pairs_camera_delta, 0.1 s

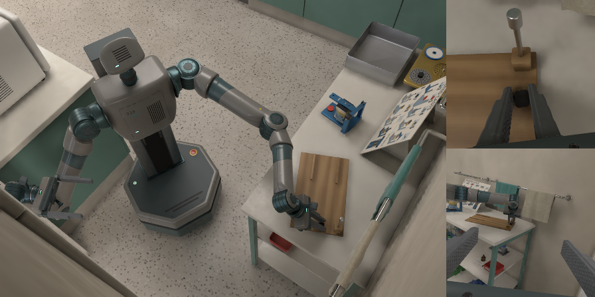R -500 179 1421, 100 7 -4, -8 83 -55, 128. L 394 302 1570, 67 43 60, -9 85 -52, 24. Base. Camera 1551, -8 -53 -85

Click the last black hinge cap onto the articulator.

R: position x=+0 y=+0 z=+0 rotation rx=-0.1 ry=+0.0 rz=+0.0 | L: position x=+0 y=+0 z=+0 grip=-24 | base forward=+0 left=+0 turn_left=+0.0
